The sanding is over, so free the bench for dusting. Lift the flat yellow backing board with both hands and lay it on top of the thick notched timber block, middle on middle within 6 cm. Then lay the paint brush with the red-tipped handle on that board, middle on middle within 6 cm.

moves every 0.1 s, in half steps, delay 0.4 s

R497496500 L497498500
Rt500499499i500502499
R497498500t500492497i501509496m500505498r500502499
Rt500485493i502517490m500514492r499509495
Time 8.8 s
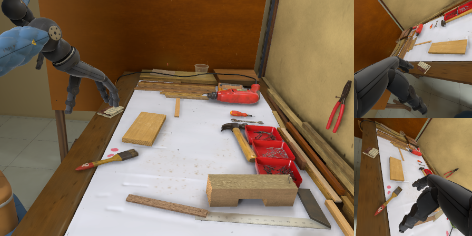C525 R449583438500600500573500568096t517487622i529606624m506607625r482607621e396546352 L395581521500600500427500432096t517513622i529394623m506393625r482393621e340522573

Rt500480488i502521486m500516489r498515490
Rt500484488m500515488r498517488
Ri501509490m500509492
Rt500496495m500508493r499508494
Rm500505496r499506495
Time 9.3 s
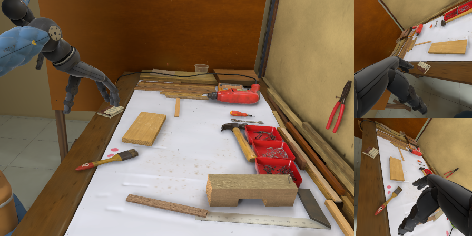C525 R449583438500600500573500568096t517476617i530617619m506616620r481612618e396546352 L395581521500600500427500432096t517513622i529394623m506393625r482393621e340522573

Rt501500500i500499501m500501500r500501499 Lm500501500r500501500
R501502513500504500500t500505503i499495504m500496504r501495504 L499500508501504499500t500495502i499506501m500506500r501506500
R509508532500510500500i499495504m500495504 L502506520505510493500t500489502i499511501m500512500r501511500
R519516555500518500500t500505505i499495504m500495504 L505514536508518491500i499512501m500512500r501512500
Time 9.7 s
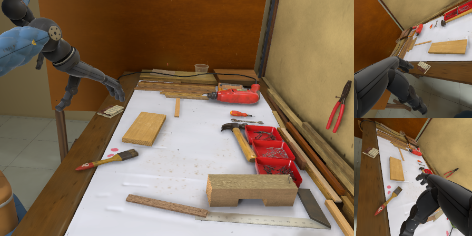C525 R449583438500600500573500568096t517464607i532629607m506628609r480627608e396546352 L395581521500600500427500432096t517513622i529394623m506393625r482393621e340522573

R526522575500526500500t500502502i500498501m500499501 L508520549508524488500t500489500i499512500m500512500r501512500
R530528585499530499500t500500499i500501500e562566595 L511522557511526485500t500490500i499512500m500512500r501512500
R530530591500530497500t500503501i500499500m500499500 L510522560511528482500t500490500i499511500m500512500r501512500
R531530595501530499500t500500501i500499501m500498501 L510524560508530482500t500489500i499511500m500512500r501512500e440492532
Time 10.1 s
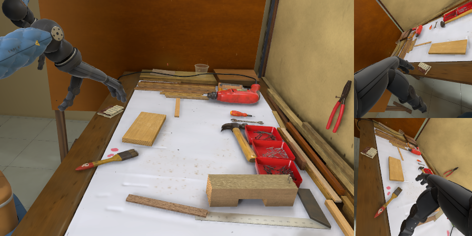C525 R450585441500600500575500566096t517467609i531625610m506627611r480625609e399547355 L396582523502600502424502435091t517508623i528401625m506399625r483399621e338522574

R533530601501532499500t500503502 L510526563508530482500t500490500i500505500m500506500r501506500e437496529
R534532606501534499500t500506504i500497502m500498501 L513526566508532479500t500491500i500505500m500505500r500505500e433504524
R534532606501534499500t500499500i500500501m500500501 L511528567507532478500t500499500m500502500r500503500e431510521
R534534606501534499500i500501500 L510528569504532478500t500490499i499510499m500506499e435516514
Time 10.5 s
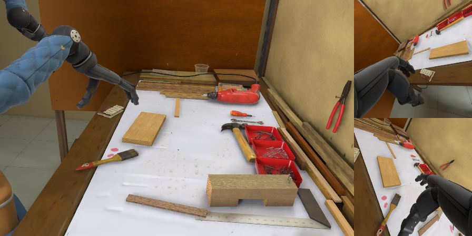C525 R458592461500600499589500545096t517470611i531623611m506625612r480624610e414565381 L400587537515599508413517454059t517493624i527418625m506417625r484417621e324520583

R536534604500534500500m500501500 L513528569504532478500t500498500i500502500m500502500
R535534603501534499500 L513526566501532477500t500491498i500504499m500503499
R533530591501530499500 L512524559500530479500t500502500i500497500m500499500
R526528578501526499500e506474601 L511520552500526482500i500497500
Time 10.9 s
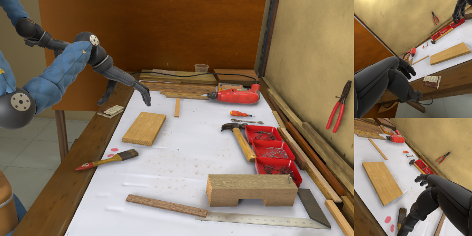C525 R467600484500600500598500521096t517473614i531622613m506624614r480624610e417574411 L404594552532595508408533477044t517484624i526424625m506423625r485424621e310522588

R523524568501524499500e519464585 L510518545500522484500
R519520552501520499500e514466570 L506514537499516487500
R516516539503514500500 L504512529501512492500
R510508526503508500500 L502508520500508494500
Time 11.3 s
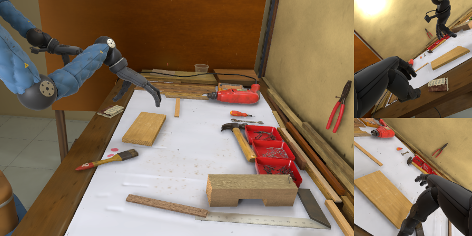C525 R474606504500600499600500499096t517470612i531623613m506624614r480624610e417573432 L407599564546589501411546497034t517477623i526428624m506426624r485424621e301529587

R504502510500504500500 L498502507
L499498501500500497500
L500494497
hold
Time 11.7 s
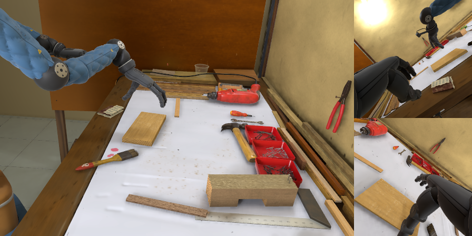C525 R479611517500600500599500483096t517470612i531623612m506624614r480624610e420565450 L409603573553585494416553510040t517481624i526425624m506425624r485424621e292548579

hold
hold
R499496496 L502494496
L500494494
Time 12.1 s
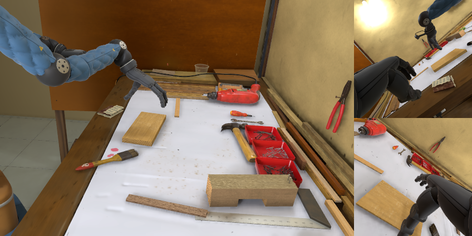C525 R479612518500600500598500482096t517470612i531623612m506624614r480624610e420565451 L409603574554584493417555511040t517481624i526425624m506425624r485424621e292550578

hold
hold
L499496499
hold
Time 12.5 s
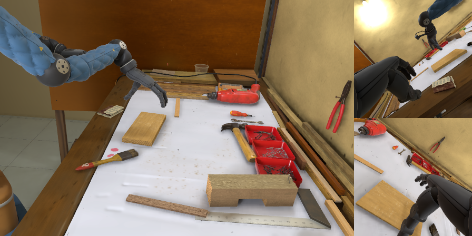C525 R479612518500600500598500482096t517470612i531623612m506624614r480624610e420565450 L409603573554584493417555510040t517481624i526425624m506425624r485424621e292549578

R500496497
Re503504503 L499496499e503504503
Re504510502 Le502502509
R499496499e506516500 L500496497e505498514
Re507520502 Le505496517
Re507524502 L499494499e504494520
Re508528503 L499494499e506492524
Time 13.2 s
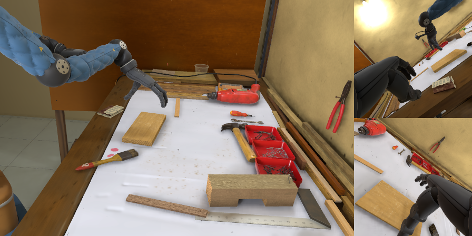C525 R479612518500600500598500482096t517470612i531623613m506624614r480624610e420566450 L409603573554584493417555510040t517481624i526425624m506425624r485424621e292549579

Re510530505 Le507492526
R499496499e511532504 Le508492525
Re512534505 Le508490525
Re511536506 Le510490523
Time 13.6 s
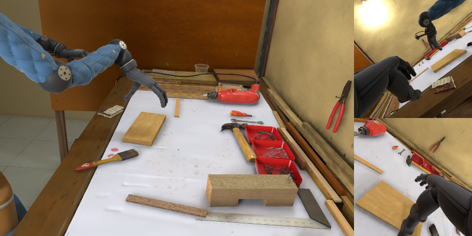C525 R479611518500600500598500482096t517470612i531623612m506624614r480624610e422572450 L409603574554584493417555510040t517481624i526425624m506425624r485424621e292548584

Re512534508 Le509492522
Re514534509 Le509494519
Re514534509 Le507496517
Re514534509 Le506496516
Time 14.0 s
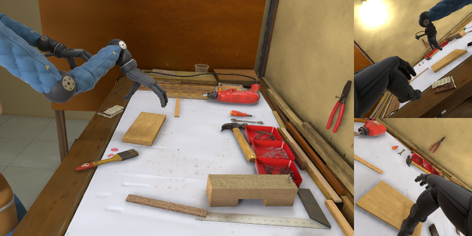C525 R479611518500600500598500482096t517470612i531623612m506624614r480624610e424578450 L409603573554584493417555510040t517481624i526425624m506425624r485424621e293546588

Re515532511 Le506498513
Re515532511 Le506500513
Re515528511 Le506500510
R499498499e512524511 L499498499e505500509
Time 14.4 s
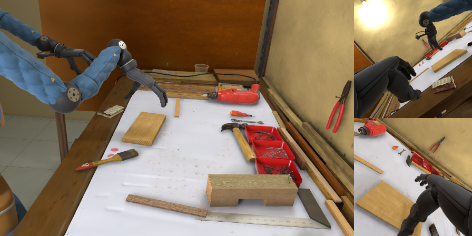C525 R479611518500600500598500482096t517470612i531623612m506624614r480624610e427588452 L409603574554584493417555510040t517481624i526425624m506425624r485424621e294544593

Re511522509 Le504502507
Re508518509 Le504504504
Re507514507 Le504504504
R499500499 L500498497
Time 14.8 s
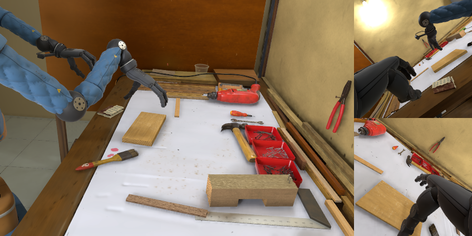C525 R479611518500600500598500482096t517470612i531623612m506624614r480624610e430594454 L409602574554584493417555510040t517481624i526425624m506425624r485424621e295543596

Re504506504 Le504504502
hold
hold
hold
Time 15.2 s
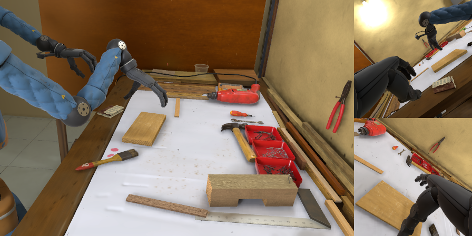C525 R479611518500600500598500482096t517470612i531623612m506624614r480624610e431598455 L409603574554584493417555510040t517481624i526425624m506425624r485424621e295544597

hold
hold
hold
Re520486490
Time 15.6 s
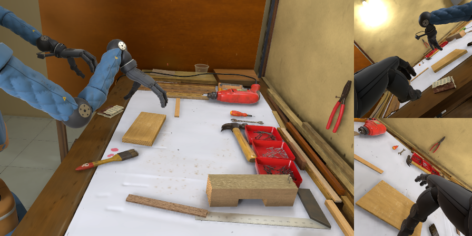C525 R479611518500600500598500482096t517470612i531623612m506624614r480624610e432598455 L409603574554584493417555510040t517481624i526425624m506425624r485424621e295544597

Re541472477
R502496496e548464473
Re545462476
Re542458479
Re539456481
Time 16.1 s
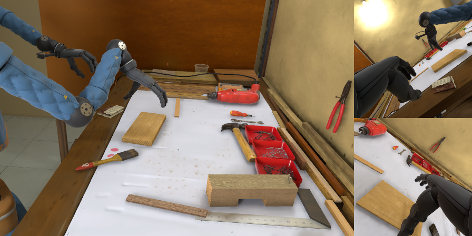C525 R479612518500600500598500482096t517470612i531623612m506624614r480624610e436595453 L409603574554584493417555510040t517481624i526425624m506425624r485424621e295544597

Re536454484
Re535452485
Re532448488
Re529448490
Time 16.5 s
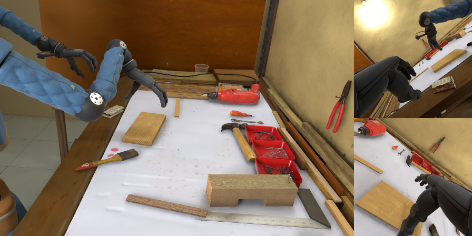C525 R479611518500600499598500482096t517470612i531623612m506624614r480624610e443589448 L409603573554584493417555510040t517481624i526425624m506425624r485424621e295544597

Re526446493
Re523444496
Re520444498
Re517444501
